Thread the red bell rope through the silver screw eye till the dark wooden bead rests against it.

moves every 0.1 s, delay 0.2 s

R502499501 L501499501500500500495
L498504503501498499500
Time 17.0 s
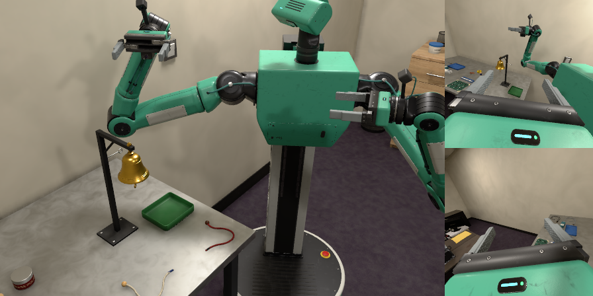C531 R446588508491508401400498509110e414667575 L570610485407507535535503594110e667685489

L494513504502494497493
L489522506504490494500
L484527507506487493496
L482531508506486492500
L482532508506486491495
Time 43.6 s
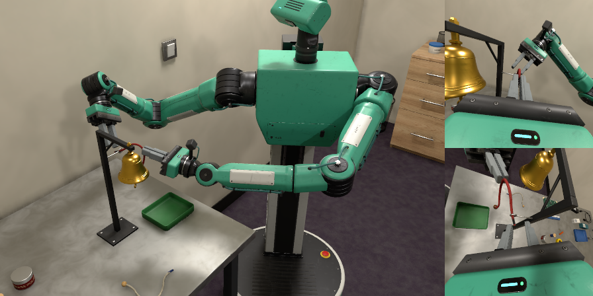C531 R413669532528569433457447427027e435690630 L440666523407481532531507595004e583671494

hold
hold
R504503501
R506508500500500500494
R507510499
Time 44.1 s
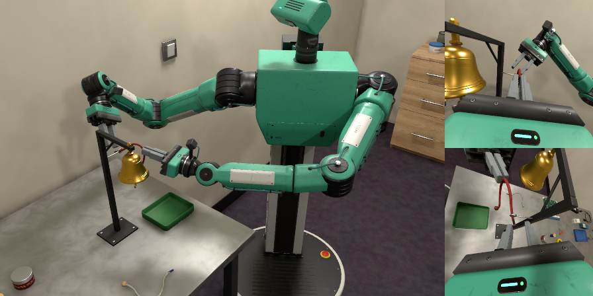C531 R413669532528569433457447427027e435691631 L440666523407481532532507595004e584671493

R506508497
R504505497
R503503498
hold
hold
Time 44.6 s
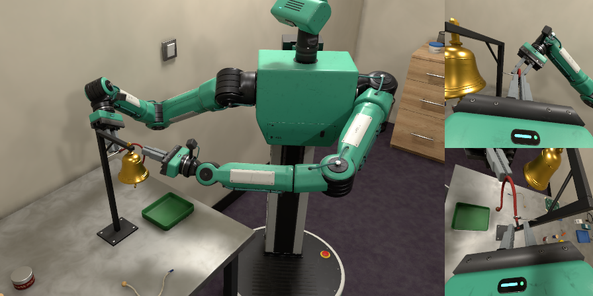C531 R416674530529569433457447427021e437693631 L440666523407481532532507595004e584671493

R501498501500500500479
hold
R501499501
hold
hold
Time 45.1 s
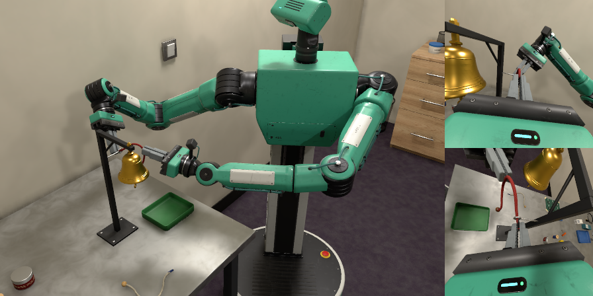C531 R416674530529569433457447427005e437693631 L440666523407481532532507595004e584671493

hold
L501499502500500500526
hold
hold
hold
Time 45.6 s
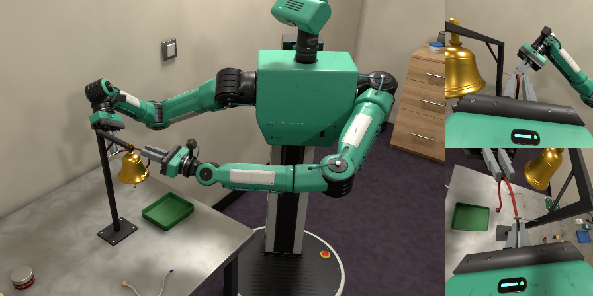C531 R416674530529569433457447427005e437693631 L440666523407481532532506595030e583671494

hold
hold
R499499505500501500500 L506499499
R495500511501502499500 L515501497
R493503518503504498500 L525502497
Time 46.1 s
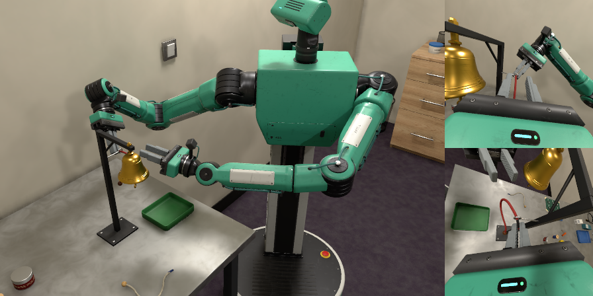C531 R415675531528569433456447427005e437693632 L441666523407481532532506595030e584671493

R492508523505507496500 L532502499
R492512527507510495500 L537502502
R493516529509512494500 L541501505
R494518529509513493500 L542500508
R495520528509514493500 L538501508
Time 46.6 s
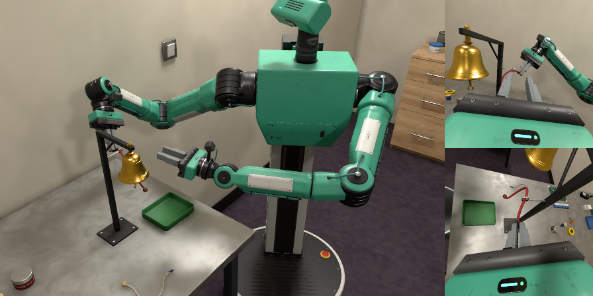C531 R410681545524574437439461431005e443694638 L460668522407481532531506595030e601678488

R495522525510514493500 L531501507
R496524521510513493500 L522500505
R498527516509513493500 L513500504
R500530512509513493500 L506499502
R501532507509513493500
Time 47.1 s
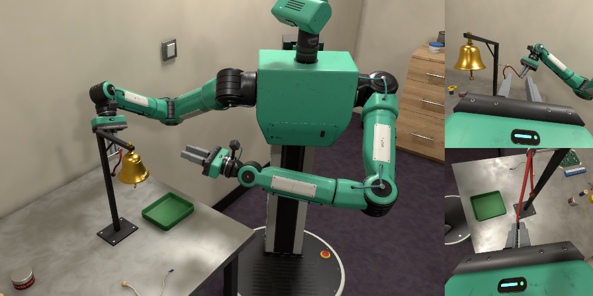C531 R408695556519581445419482444005e451696646 L472669525407481532532506595030e614685486

R502534504509513494500 L501499501
R503533502508512495500
R503528501507510496500
R502522502505507497500
R501517502502504498500
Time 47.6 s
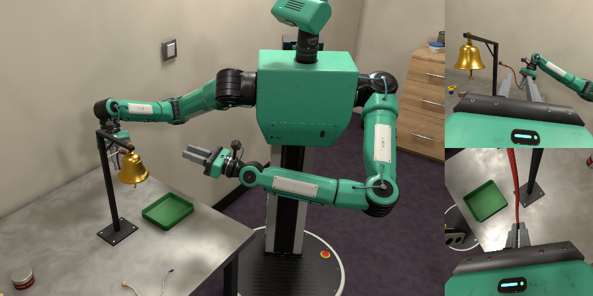C531 R409711557518587453408497460005e455697650 L472669525407481532532506595030e614685486

R501514502501502499500
R501512502
R501509502
hold
hold
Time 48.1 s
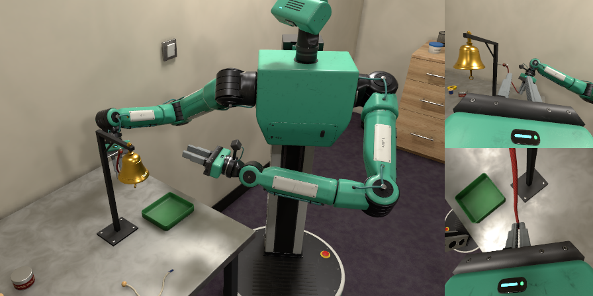C531 R409719558517588455407500464005e457698650 L472669525407481532532506595030e614684486

hold
hold
R501499501500500500535
hold
hold
hold
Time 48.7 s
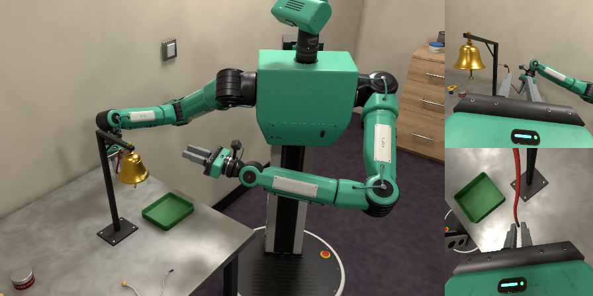C531 R409720558517588455407500464032e458699650 L472669525407481532532506595030e614684486

hold
hold
R500496504
R500493512
R499489521
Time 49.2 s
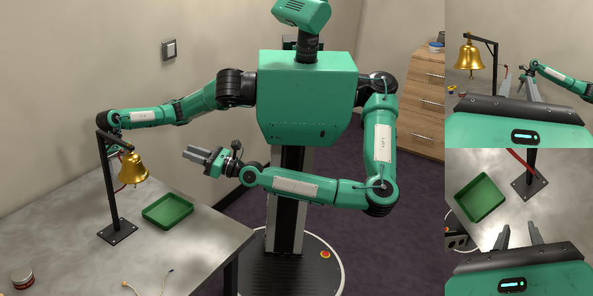C531 R409719559517588455407500464040e458698650 L472669525407481532532506595030e614684486

R498485529
R498484532
R499485529
R499488523
R499491517
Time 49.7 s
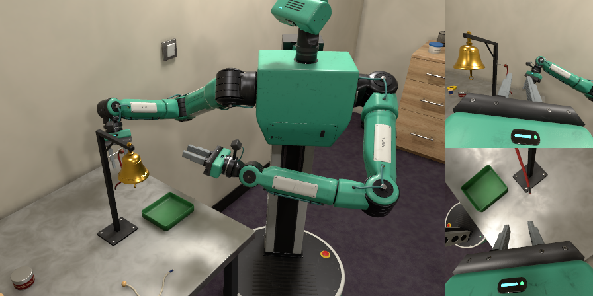C531 R408711574517587455407500464040e463695657 L472669525407481532532506595030e614684486

R500494511
hold
hold
hold
hold
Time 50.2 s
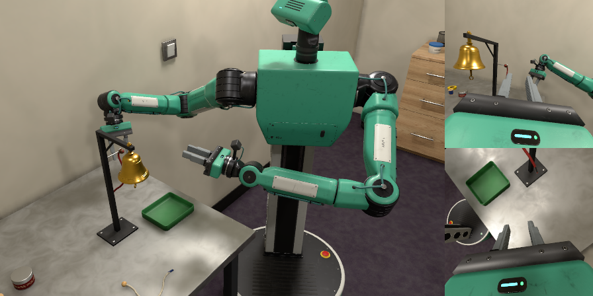C531 R407710577517588455407500464040e464694659 L472669525407481532532506595030e614684486

hold
hold
hold
hold
hold
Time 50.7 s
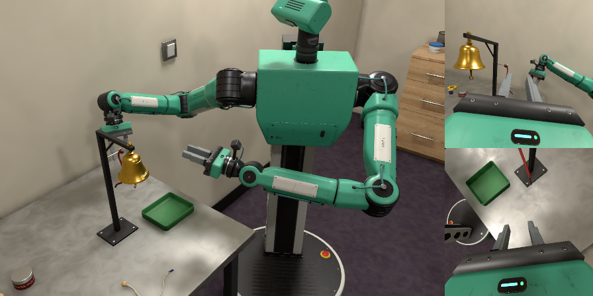C531 R407710577517588455407500464040e464694659 L472669525407481532532506595030e614684486

hold
hold
hold
hold
hold
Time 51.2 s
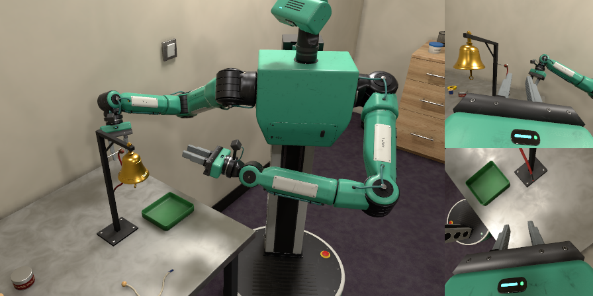C531 R407710577517588455407500464040e464694659 L472669525407481532532506595030e614684486

hold
hold
hold
hold
hold
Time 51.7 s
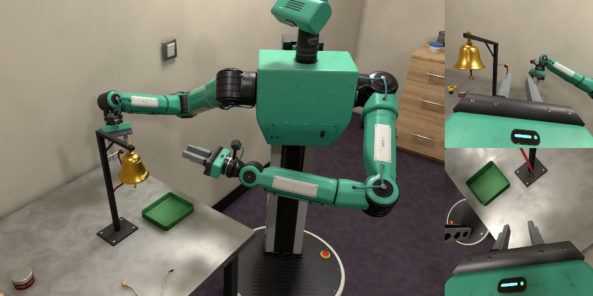C531 R407710577517588455407500464040e464694659 L472669525407481532532506595030e614684486

hold
hold
hold
hold
hold
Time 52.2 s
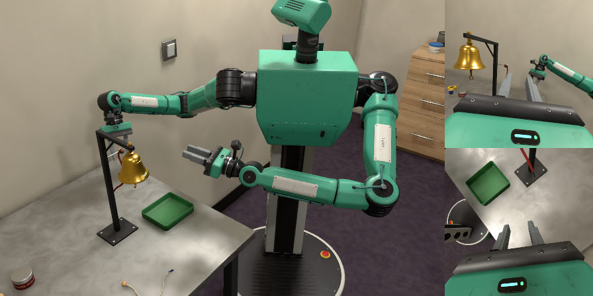C531 R407710577517588455407500464040e464694659 L472669525407481532532506595030e614684486

hold
hold
hold
hold
hold
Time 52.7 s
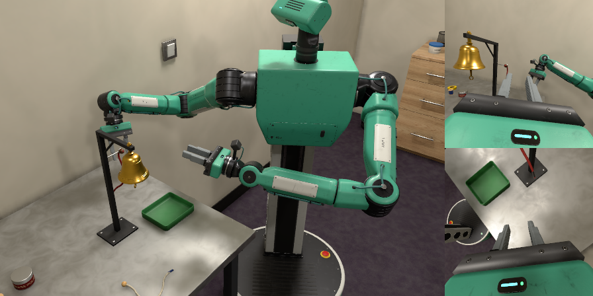C531 R407710577517588455407500464040e464694659 L472669525407481532532506595030e614684486

hold
hold
hold
hold
hold
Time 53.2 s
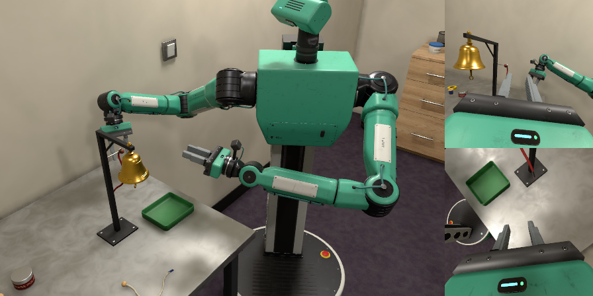C531 R407710577517588455407500464040e464694659 L472669525407481532532506595030e614684486

done
